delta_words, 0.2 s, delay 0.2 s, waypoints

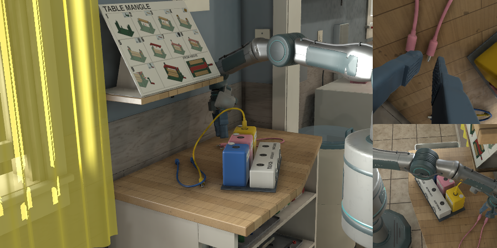R 125 535 1863, 7 97 -23, 31 -24 -92, 21. Base. Camera 596, -1 25 97, 100 4 0

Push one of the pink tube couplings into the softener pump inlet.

R right 23 down 43 near 2 tipnear 3 tipright 1 B500500500
